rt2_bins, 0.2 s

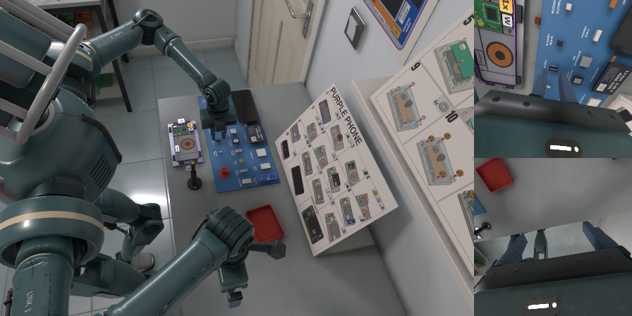R 358 -320 282, 0 0 -100, 0 -100 0, 110. L 442 208 44, 0 0 -100, 100 -1 0, 24. Base. Camera 302 -531 1004, 16 55 -82, 97 -22 4

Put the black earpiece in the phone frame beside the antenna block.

0 128 128 128 128 128 128 0 127 129 120 128 128 128 200 128 128 128
